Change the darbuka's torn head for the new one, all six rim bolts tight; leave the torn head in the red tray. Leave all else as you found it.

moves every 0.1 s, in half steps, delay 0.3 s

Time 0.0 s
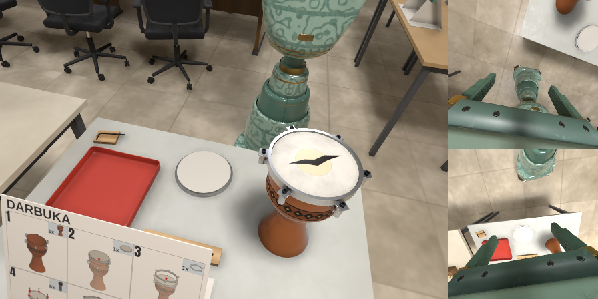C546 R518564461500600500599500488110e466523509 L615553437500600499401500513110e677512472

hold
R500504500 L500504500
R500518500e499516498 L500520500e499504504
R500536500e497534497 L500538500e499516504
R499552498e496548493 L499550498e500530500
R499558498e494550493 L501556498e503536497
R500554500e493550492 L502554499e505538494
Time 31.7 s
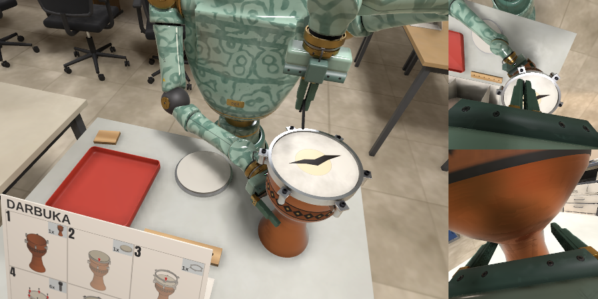C546 R553651342560511421420500440110e467639434 L545588368500600500598500478004e616533383

R498498501500500500460
R498498501500500500490
R498498501500500500490
R498498501500500500490
hold
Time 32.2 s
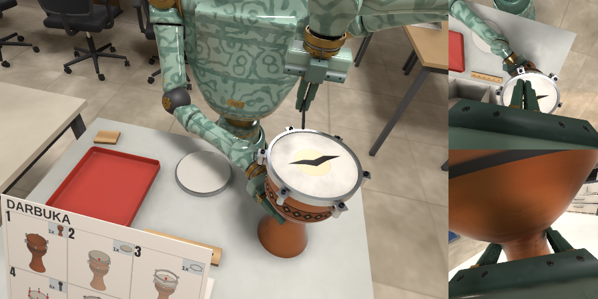C546 R553651342560511421420501440082e468639435 L545588368500600500598500478004e616533383

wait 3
L499504502500480500500
L499510502500454500500
L497518503499424498500
L497526503499406498500e491474511
L497530503498404499500
L499526502498412501500
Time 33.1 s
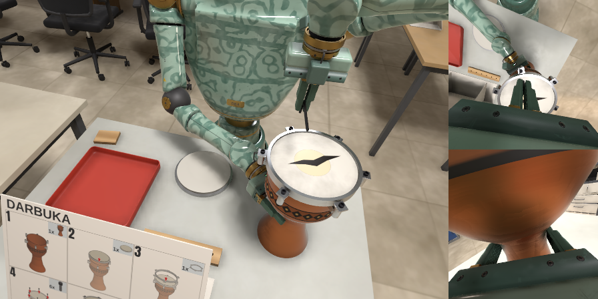C546 R553651342560511421420500440082e467639434 L545590368500600501600500500004e615532384

L499518502500432500500
L499512502500454500500
L498506501500476500500
hold
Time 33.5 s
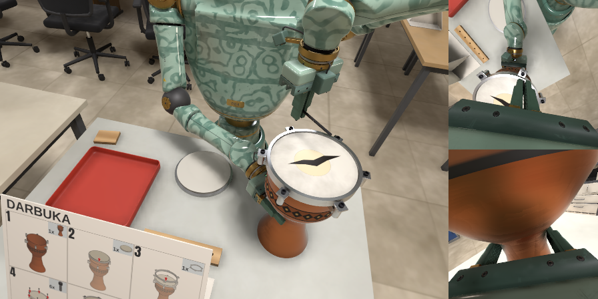C546 R553651342560511421420500440082e467639434 L545595368500600500583500556004e614528385

hold
hold
hold
hold
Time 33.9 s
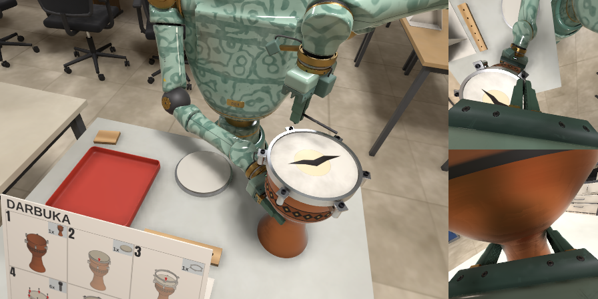C546 R553651342560511421420500440082e467639434 L545597368500600500569500573004e613527385

L499498502
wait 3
L497498503
L496500507
L493500511
L494502508
L495502506
L499504502
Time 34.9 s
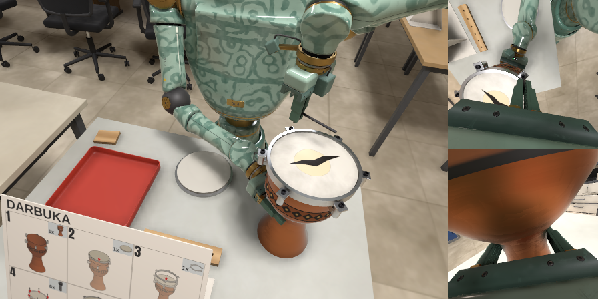C546 R553651342560511421420500440082e467639434 L544597369500600500569500572004e613527385

L498504501
L500504500
L500502500
L501504502
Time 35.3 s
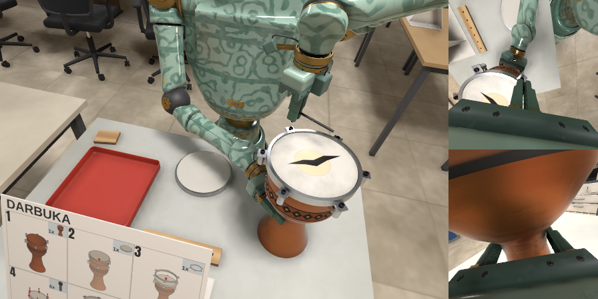C546 R553651342560511421420500439082e467639434 L543598370500600500569500572004e612527385

L499504502
L498504501
L498502501
L500504500
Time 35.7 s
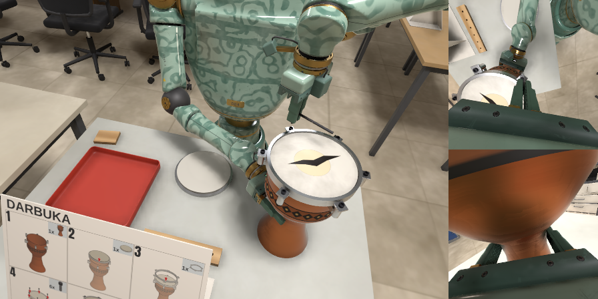C546 R553651342560511421420500439082e467639434 L543599370500600500569500572004e612527385

L501504502
L501504502
hold
L498504501
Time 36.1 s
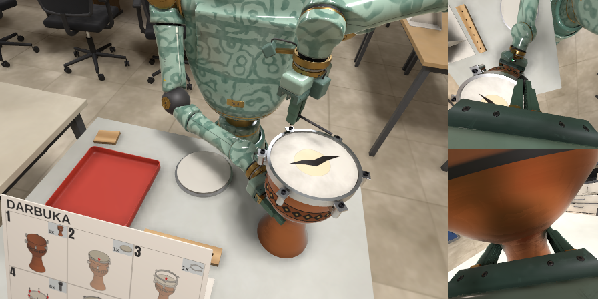C546 R553651342560511421420500439082e467639434 L543600370500600500569500572004e612528384

L498504501
L500504500
L501504502
hold
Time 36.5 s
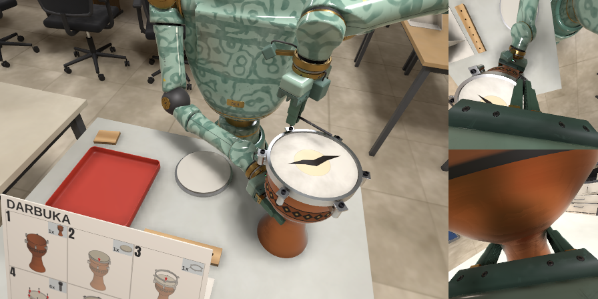C546 R553651342560511421420500439082e467639434 L543601370500600500569500572004e612528384

L499498502
hold
hold
L500500500
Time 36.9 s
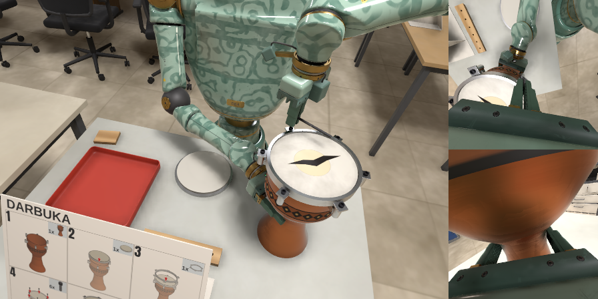C546 R553651342560511421420500440082e467639434 L543601370500600500569500572004e612528384

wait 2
L499498502
L500496500498500499500
L501496498
L503498495
L501502496
L500504500
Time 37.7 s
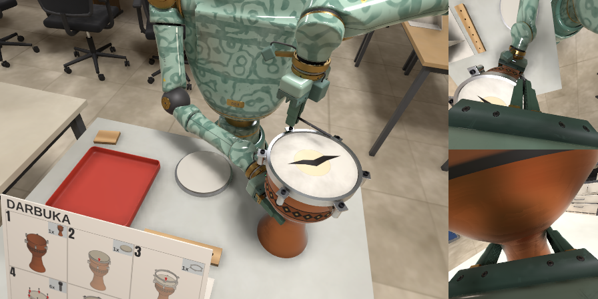C546 R553651342560511421420500439082e467639434 L543601370500600500569500572004e612528384

L499504502
L501504502
L501504502
hold
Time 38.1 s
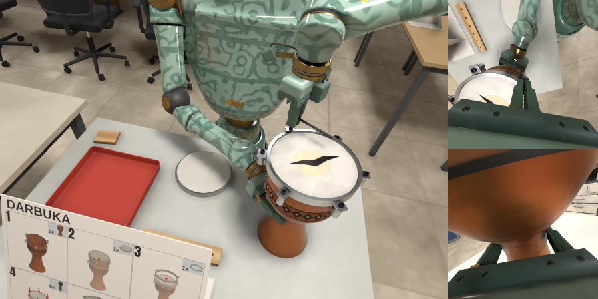C546 R553651342560511421420500439082e467639434 L544601369500600500569500572004e612528384

hold
hold
L501500502
hold
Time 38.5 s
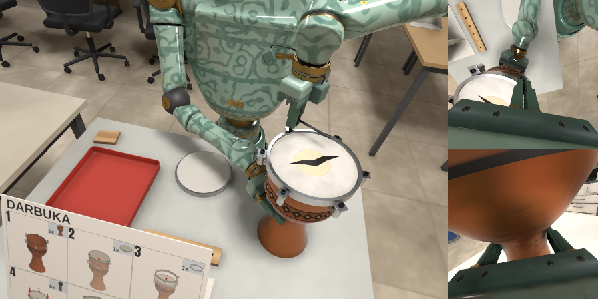C546 R553651342560511421420500440082e467639434 L543602369500600499569500572004e612529383

hold
L500498500500452500500
L498498501500402500500e492482509
L498496501499380498500e495490504
L499496502500378500500e500500500
L499498502500378500500e502502499
L501498502500386500540e503506497
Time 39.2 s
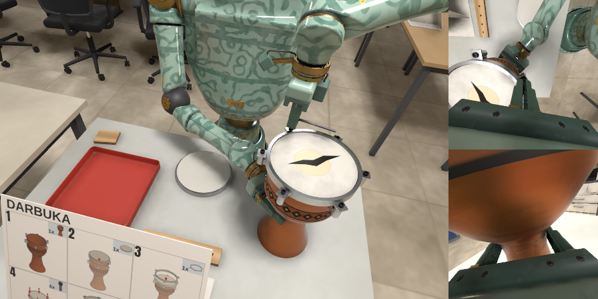C546 R553651342560511421420500440082e467639434 L543602369500600499532500595004e611527384

L501498502502428499540
L501498502500472500540
L499500502500496500536
hold
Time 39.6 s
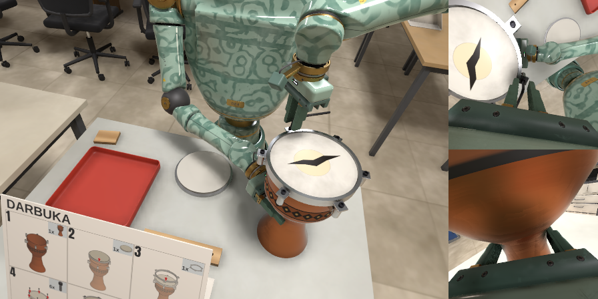C546 R553651342560511421420500439082e467639434 L543602369500600500452500588034e611527384

hold
L506498505500504500500
L541496532500518500500
L572494560500534500500
